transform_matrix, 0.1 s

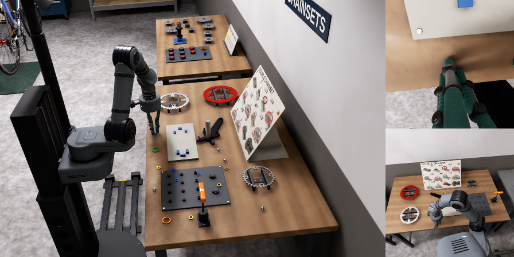R 329 274 18, 0 1 -100, 62 -78 0, 16. Base. Camera 447 -1263 1070, 4 82 -57, 100 -8 -5
matrix: 0.783 0.622 0.001 0.329 0.622 -0.783 0.007 0.274 0.005 -0.005 -1.000 0.018; gripper: 0.016
base: 0.000 0.000 0.000

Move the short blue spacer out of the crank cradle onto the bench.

matrix: 0.782 0.624 0.000 0.329 0.624 -0.782 0.005 0.274 0.003 -0.003 -1.000 0.016; gripper: 0.011
